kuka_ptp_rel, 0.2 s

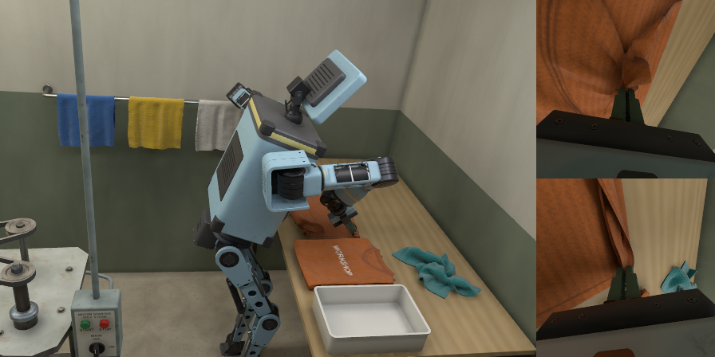R joints 117 -4 -135 117 -139 73 51, 403 -10 835, 61 1 -79, 79 1 61, 4. L joints 100 110 -123 134 20 -29 -28, 311 455 859, 63 -3 -78, 78 1 63, 3. Torso joints 458. Base. Camera -342 -1659 1981, 19 86 -47, 98 -15 11

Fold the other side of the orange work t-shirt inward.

R: PTP_REL {A1 -0.37, A2 -0.33, A3 -0.26, A4 0.07, A5 -0.67, A6 0.79, A7 0.60}
R: GRIP(2.2)
L: PTP_REL {A1 1.74, A2 -0.09, A3 -3.31, A4 -0.59, A5 -4.22, A6 0.75, A7 2.82}
L: GRIP(2.5)
